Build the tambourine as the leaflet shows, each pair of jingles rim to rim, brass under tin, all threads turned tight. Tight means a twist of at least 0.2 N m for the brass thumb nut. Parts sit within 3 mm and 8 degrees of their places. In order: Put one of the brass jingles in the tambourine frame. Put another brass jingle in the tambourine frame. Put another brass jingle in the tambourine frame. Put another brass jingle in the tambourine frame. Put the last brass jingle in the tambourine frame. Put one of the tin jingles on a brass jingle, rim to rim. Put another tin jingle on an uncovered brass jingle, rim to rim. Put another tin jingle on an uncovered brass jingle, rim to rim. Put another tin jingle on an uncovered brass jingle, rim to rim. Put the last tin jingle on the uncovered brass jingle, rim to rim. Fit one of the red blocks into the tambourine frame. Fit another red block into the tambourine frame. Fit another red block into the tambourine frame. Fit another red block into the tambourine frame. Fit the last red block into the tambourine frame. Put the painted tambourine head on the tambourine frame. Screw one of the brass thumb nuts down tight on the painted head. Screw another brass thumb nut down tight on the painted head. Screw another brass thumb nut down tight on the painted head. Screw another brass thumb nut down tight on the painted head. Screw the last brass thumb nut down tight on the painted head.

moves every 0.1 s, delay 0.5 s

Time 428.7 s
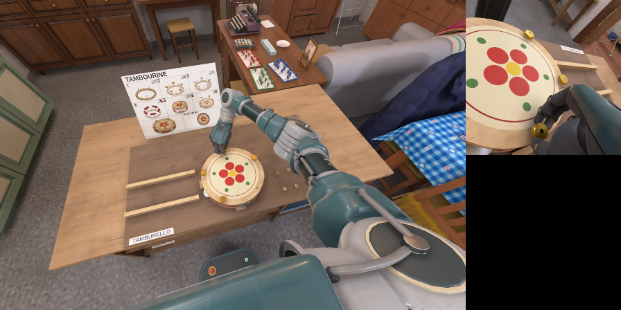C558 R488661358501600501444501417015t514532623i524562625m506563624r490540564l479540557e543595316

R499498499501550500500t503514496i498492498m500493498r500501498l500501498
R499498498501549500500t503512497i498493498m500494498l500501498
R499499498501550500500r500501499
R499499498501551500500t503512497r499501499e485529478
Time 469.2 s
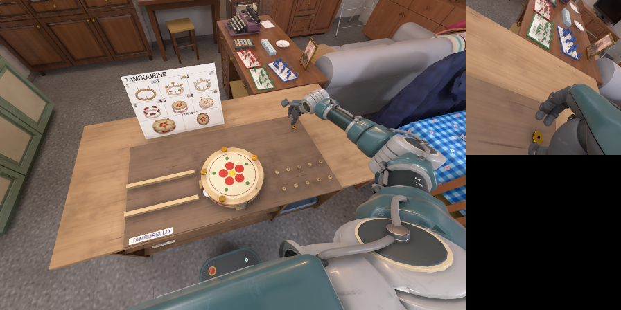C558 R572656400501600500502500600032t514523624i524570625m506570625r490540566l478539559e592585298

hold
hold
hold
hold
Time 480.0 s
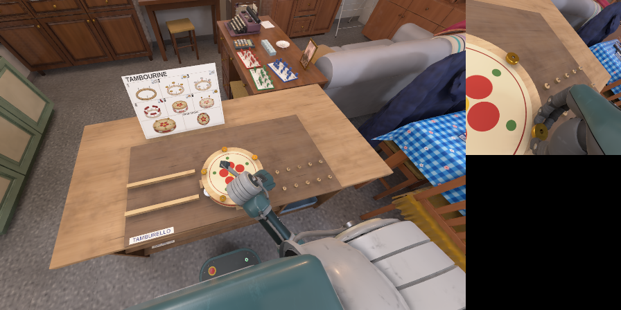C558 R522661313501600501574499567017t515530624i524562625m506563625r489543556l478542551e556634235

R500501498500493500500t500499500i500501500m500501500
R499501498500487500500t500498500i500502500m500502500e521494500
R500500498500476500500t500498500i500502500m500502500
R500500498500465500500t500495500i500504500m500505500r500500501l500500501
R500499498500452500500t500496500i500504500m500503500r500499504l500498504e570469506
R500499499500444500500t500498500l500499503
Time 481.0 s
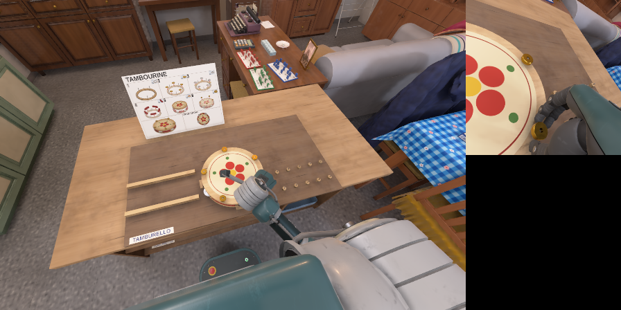C558 R522661313501600500550499587025t515526625i524566626m506567625r489543556l478542551e569630235

R498497501499447501500r500500502
R499497502500456501500
R498498499500461502500r500499501l501500501
R498499499500462501500
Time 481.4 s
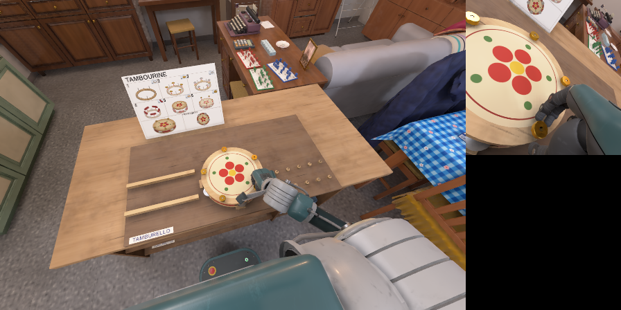C558 R522661313502600501472500596030t515524625i524569626m506569625r490541562l478540557e599610246

R499499499500461501500r500499501l501499501
R499499499499460501500
R499499499499455501500
R499500499499447500500
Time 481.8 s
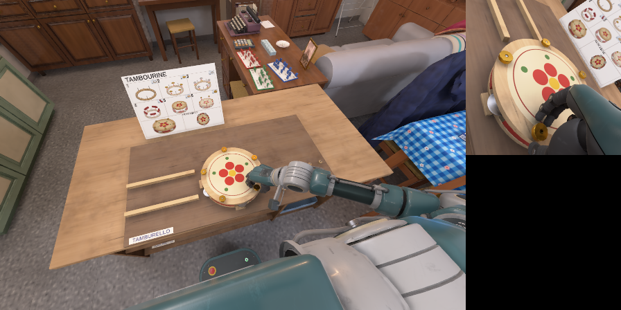C558 R521661313502600501414501552030t515524625i524569626m506569625r490541565l478540558e611586266

R499500500500441500500
R499500500500438500500
R499500500499438500500e463519536
R499500499499438499500e462511538
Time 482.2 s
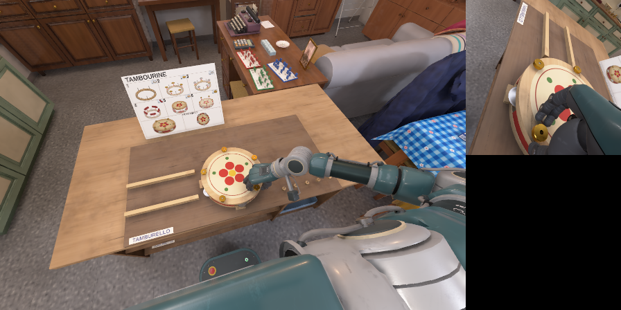C558 R521661313501600501400501501030t515524625i524569626m506569625r490540566l479539560e609582275

R499500499500445499500
R499500499500457499500
R500500499500473499500
hold
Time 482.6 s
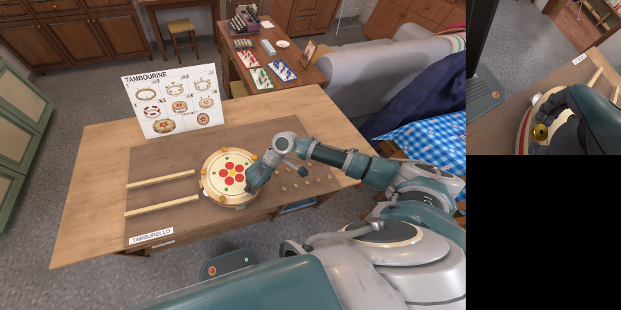C558 R521661313500600502427501432030t515524625i524569626m506569625r490540566l479539560e599592285

R500500499500497499500
hold
hold
R499499500t500504500i500496500m500497500
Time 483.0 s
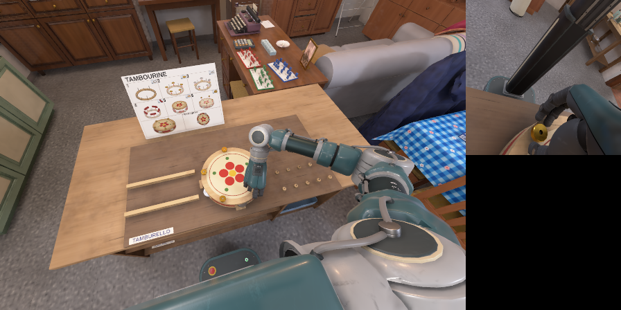C558 R521661313500600500497500400030t515524625i524569626m506569625r490540566l479539560e585596298

R499499500501501500500t500506500i500494500m500495500
Ri500494500
R499500499501502500500t500501500i500499500m501500500
R499500499500505500500t500508498i499497499m500498499r500500499l500501499
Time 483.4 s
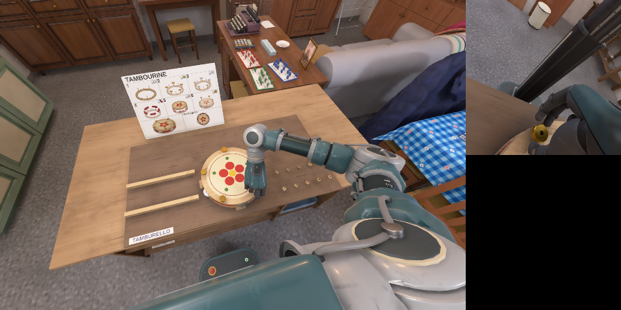C558 R521661313501600500503500400030t515524625i524569626m506569625r490540566l479539560e584596298

R499499499500510500500t501515496i499494498m500495498r500500497l500500497
R500499498500520500500t500510497i499496498m500496498l501500497
R500499498500532500500t501511497i499494498m500496498r500500497l501500497
R499498498500546500500t502513496m499495498r500500497l501501497
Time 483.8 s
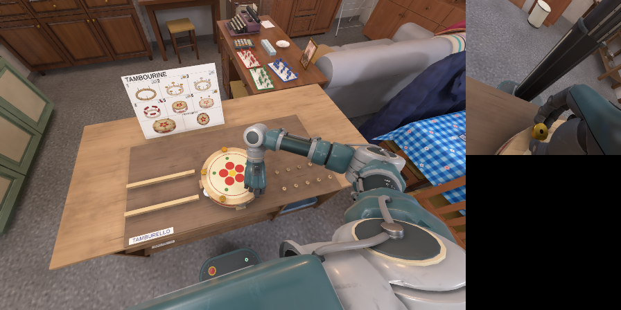C558 R521661313500600501502501400021t515528625i524563626m506565625r490540566l479539560e584596298

R499498498500556500500t503517495i499493498m499493498e536483472
R499498498501561500500t503519493i499491497m500492497r500500497l500500498
R499497499501562500500t503521492i499490497m500491496l500500498
R499497499501559501500t503521492m500490496r500501497l500500498
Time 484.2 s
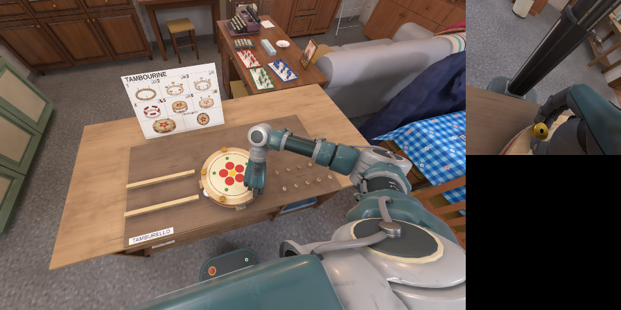C558 R521661313501600501482501402018t515530624i523563625m507564625r490540563l479539557e586596296

R499497499501555501500t503520493l500501498
R500498499501550501500r500501498e519484474
R500498500501546501500t503518494m499490496r500501499l500501499e513498470
R500498499501543501500e508513463
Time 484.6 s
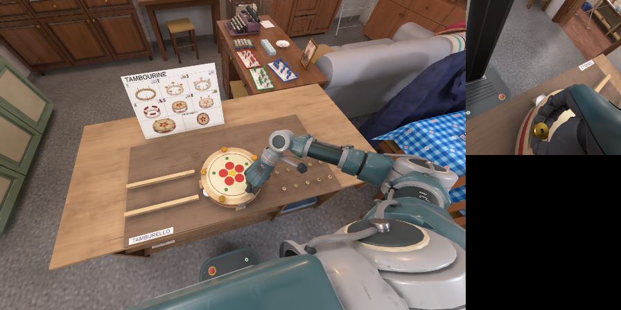C558 R521661313502600501420502441017t515531624i524562625m506564625r490540560l479540554e599590286

R500498499501543500500t502516494i498492497m499492496r500501499l500501499e502525457
R500499499501544499500t502513496i498493498m500493497r500501499
R500499499501547499500t502514495i498492497r499501499e483548447
R499499499501552499500t502516495i498490497m500491497
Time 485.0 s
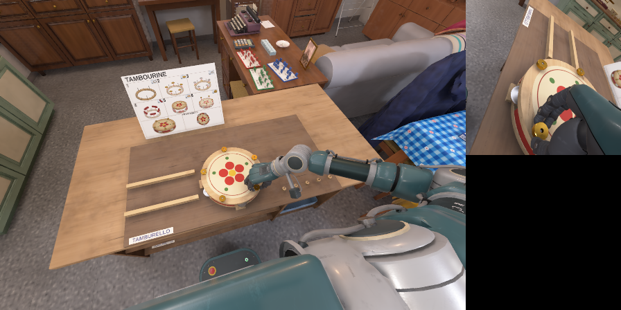C558 R522661313501600500401501510016t515532624i524562625m507564625r490541557l478541552e609582276

R498498499501558500500t502517494m500491496r500501500
R498498499501562499500t502520493i498488496m500489496
R498498500500563499500
R498499500500563499500
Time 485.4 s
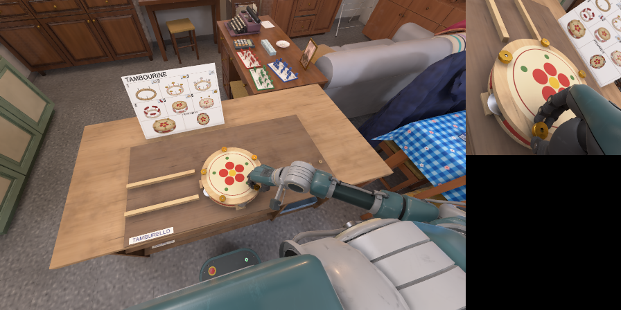C558 R522661313501600500429500570017t516532624i524563625m506564625r490542556l478542551e608596255

R498499500500561499500t501519494e414536492
R498499499500552499500e442521513
R499500500500539499500t501517494i498490497m499491496e464512519
R499500500500522499500t501516495
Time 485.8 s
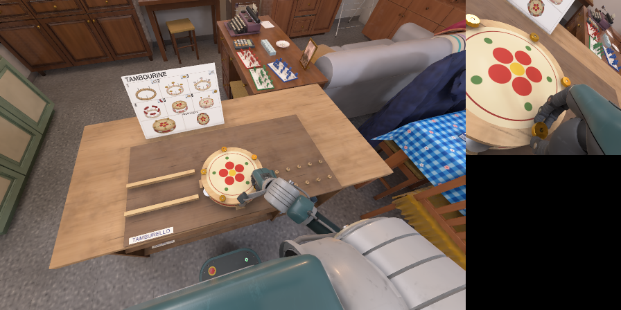C558 R522661313500600501493499600017t516532624i524563625m507564625r490543556l478542551e590617236

R499499499t501515495i498492497m499492497
hold
Rm500493497
hold
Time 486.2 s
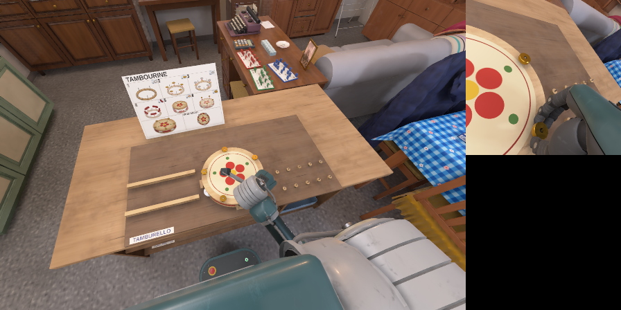C558 R522661313500600501565499576017t516531624i524562625m507564625r490543556l478542551e559633230

Rt501509498i500495499m500496499
R500499499500498500500t500501500i500499500m500499500
R500499499500495500500t500499500i500501500m500501500
R499500499500490500500t500499500i499502500m500501500
R499500499500482500500t500499500i500502500m500502500
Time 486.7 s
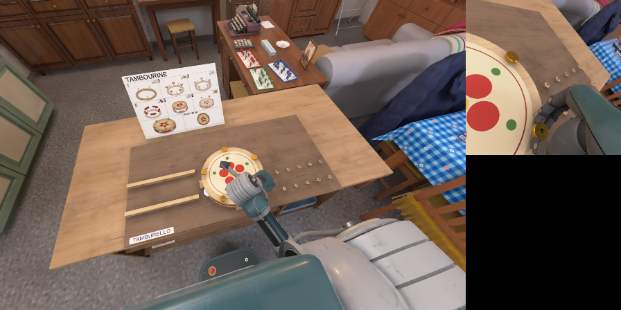C558 R522661313501600500574499567017t516531624i523562625m506563625r490543556l478542551e553635233

R499499498500470500500t500498500i500503500m500503500
R500499498500458500500t499496500i500503500m500503500e563478503
R500499498500448500500
R500499499500441500500r500499502l500499501e588450524
R500498500500439501500i500501500m500501500r500498506l501498505
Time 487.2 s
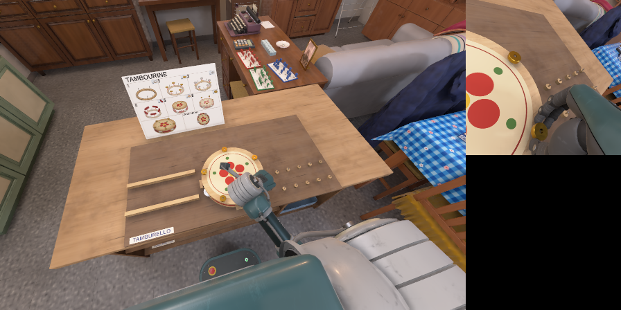C558 R522661313501600500570499572021t516529624i524564625m506565625r490543556l478542551e555634233

R500498501500438501500i500501500r500499505l500499504
R498498502500438501500r500499503l501498504
R497498501499442501500i500501500r500500502l501499504
R498498501499451501500r500500502l501499504
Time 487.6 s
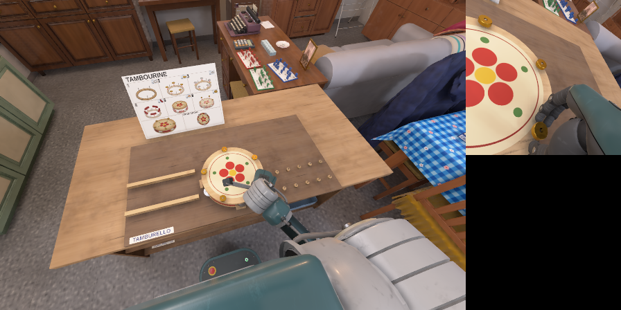C558 R522661313502600500514499599028t515525624i523568625m506568625r490543556l478542551e585621237

R499498500500458501500r500500502
R499499499500460501500r500500502
R499499499499460501500r500500502
R499499499499460501500
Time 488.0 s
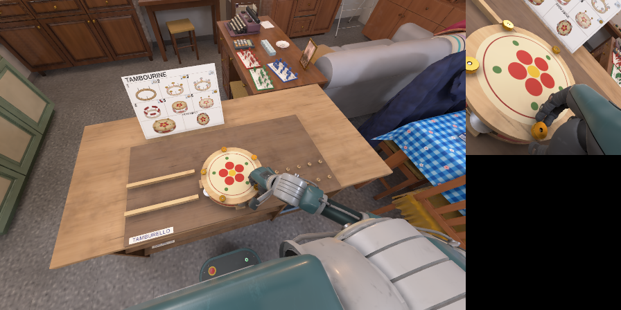C558 R521661314502600501435500576029t515525624i523569625m506569625r490541562l479539556e608594259

R499499499499456501500r500499501
R499500499499449501500
R499500499499442501500
R499500500500439500500
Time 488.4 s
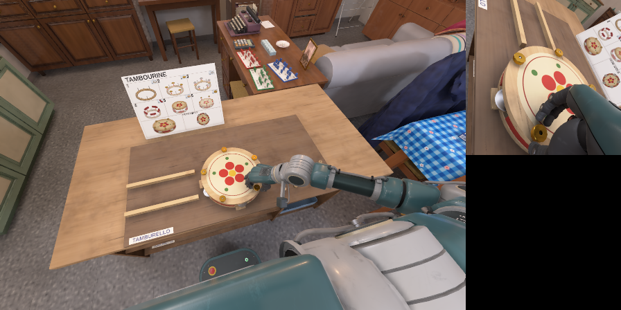C558 R521661313502600501406501533029t515525624i523569625m506569625r490541564l479539559e611584270

R499500500500438500500
R499500499500438499500e462513538
R499500499499442499500
R500500499500453499500
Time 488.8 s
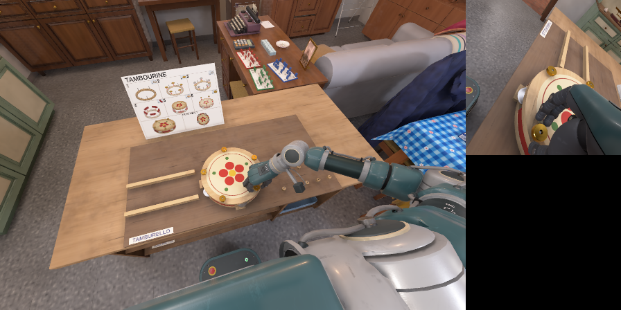C558 R521661313501600501404502473030t515525624i523569625m506569625r490540566l479539559e606587278

R500500499500468499500
R500500499500484498500
hold
R499500499500499499500
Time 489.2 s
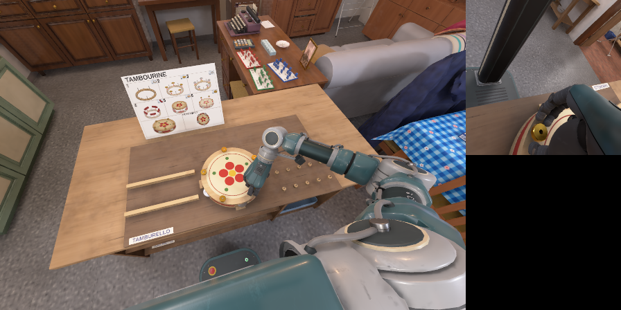C558 R521661313500600501456501410030t515525624i523569625m506569625r490540566l479539559e592595290

hold
Rt500502500i500499500m500499500
R499499499t500505500i500495500m500495500
R499499500500501500500t500505500
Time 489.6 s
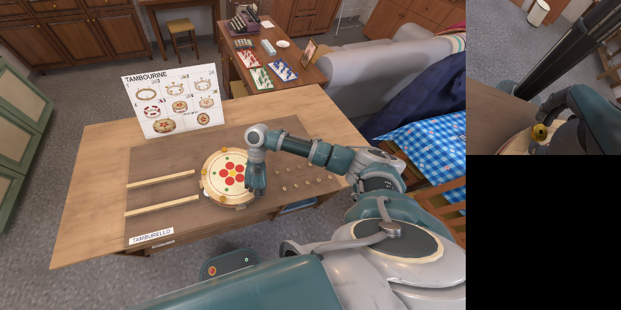C558 R522661313500600501503501400030t515525624i523569625m506569625r490540566l479539559e584597297

Rt500505500i500495500m500495500
R499499499500502500500t500503499i500499500m500499500
R500499498501504500500t501513496i499495498m499495498r500500499l500501499
R500499499501508500500t502523491i499490496m499490495r500500497l500500497
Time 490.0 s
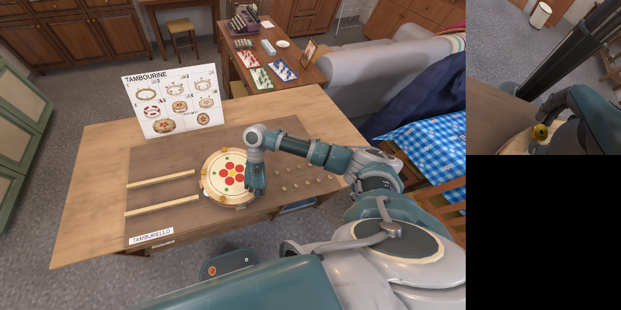C558 R521661313501600501504501400026t515526624i523568625m506567625r490540566l479539559e584597298

R500499499500518500500t502526490i499489496m499489495l501500497
R499499498500530500500t503526490i499489496m500488494r500500497l501500497e518493488
R499498498500544500500m500487495r500500497
R499498498501554501500m500488495l500500498
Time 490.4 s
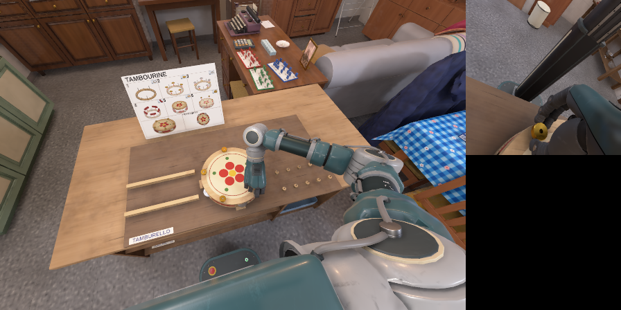C558 R521661313501600501502501400020t515529625i523564625m506564625r490540566l479539559e584597298

R499498498501561501500t502524491i498490497r500500497l500500498
R499497498501563500500t502522492i498491497m499489495l500501498
R498497499500559500500t502521493i498492498m499490496r500501497l500501498
R499497500501554501500t503519494i498493498
